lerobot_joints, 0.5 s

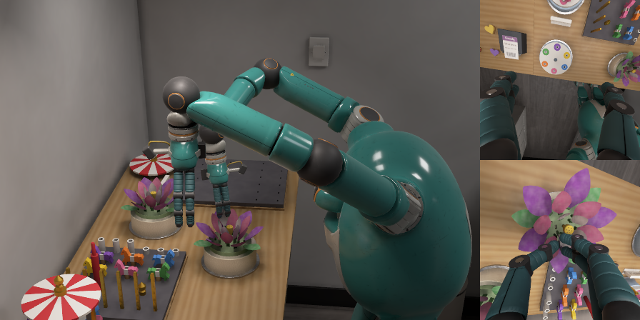R joints 120 52 -102 98 -55 66 139, 442 -60 156, -11 18 -98, -16 97 20, 0, tips 0 -9 146, 12 7 147, -12 9 147. L joints 141 67 -109 52 -60 114 -79, 489 375 440, 0 1 -100, 0 -100 -1, 126, tips 0 75 145, 12 -74 147, -12 -74 147. Torso joints 474. Base. Camera 344 1600 1148, 2 -89 -45, -100 -2 -2
{"right_j1.pos": 120.2, "right_j2.pos": 51.8, "right_j3.pos": -102.2, "right_j4.pos": 97.7, "right_j5.pos": -54.8, "right_j6.pos": 66.0, "right_j7.pos": 139.0, "right_grip.pos": 0, "right_thumb_x.pos": 0.0, "right_thumb_y.pos": -9.3, "right_thumb_z.pos": 145.7, "right_index_x.pos": 11.5, "right_index_y.pos": 7.4, "right_index_z.pos": 147.2, "right_middle_x.pos": -11.5, "right_middle_y.pos": 8.6, "right_middle_z.pos": 146.8, "left_j1.pos": 141.2, "left_j2.pos": 67.3, "left_j3.pos": -109.2, "left_j4.pos": 52.3, "left_j5.pos": -59.6, "left_j6.pos": 114.0, "left_j7.pos": -78.7, "left_grip.pos": 100, "left_thumb_x.pos": 0.0, "left_thumb_y.pos": 75.1, "left_thumb_z.pos": 145.4, "left_index_x.pos": 11.5, "left_index_y.pos": -74.1, "left_index_z.pos": 146.5, "left_middle_x.pos": -11.5, "left_middle_y.pos": -74.1, "left_middle_z.pos": 146.5, "t1.pos": 473.6, "forward.pos": 0.0, "left.pos": 0.0, "turn_left.pos": 0.0}

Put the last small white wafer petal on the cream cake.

{"right_j1.pos": 118.8, "right_j2.pos": 52.7, "right_j3.pos": -102.3, "right_j4.pos": 99.1, "right_j5.pos": -54.5, "right_j6.pos": 64.7, "right_j7.pos": 139.1, "right_grip.pos": 0, "right_thumb_x.pos": 0.0, "right_thumb_y.pos": -4.5, "right_thumb_z.pos": 143.3, "right_index_x.pos": 11.5, "right_index_y.pos": 3.5, "right_index_z.pos": 145.8, "right_middle_x.pos": -11.5, "right_middle_y.pos": 5.5, "right_middle_z.pos": 145.1, "left_j1.pos": 141.2, "left_j2.pos": 67.3, "left_j3.pos": -109.2, "left_j4.pos": 52.2, "left_j5.pos": -59.6, "left_j6.pos": 114.0, "left_j7.pos": -78.8, "left_grip.pos": 100, "left_thumb_x.pos": 0.0, "left_thumb_y.pos": 75.1, "left_thumb_z.pos": 145.4, "left_index_x.pos": 11.5, "left_index_y.pos": -74.1, "left_index_z.pos": 146.5, "left_middle_x.pos": -11.5, "left_middle_y.pos": -74.1, "left_middle_z.pos": 146.5, "t1.pos": 473.5, "forward.pos": 0.0, "left.pos": 0.1, "turn_left.pos": 0.0}
